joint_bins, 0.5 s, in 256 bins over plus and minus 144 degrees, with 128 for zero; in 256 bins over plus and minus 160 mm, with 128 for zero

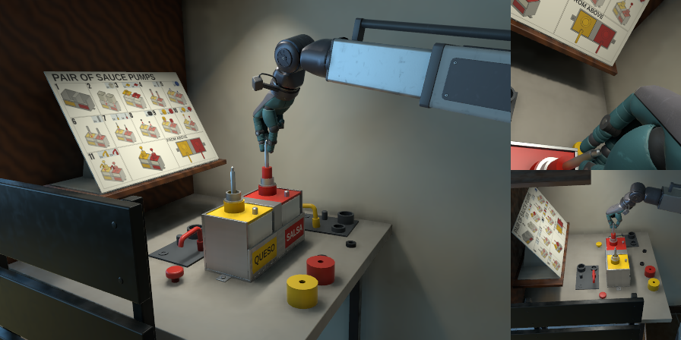R joints 18 101 159 -14 -67 21, 738 -248 239, -4 -2 -100, 79 -61 -2, 0, tips 15 39 122, 24 58 122, 6 50 122, -8 30 67, -17 31 60. Torso joints 705. Base. Camera 385 603 388, 40 -89 -22, -91 -41 -3

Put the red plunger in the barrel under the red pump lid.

128 128 127 128 128 128 0 128 128 128 128 128 128 128 128 128 128 128 128 128 128 128 128 128 128 128
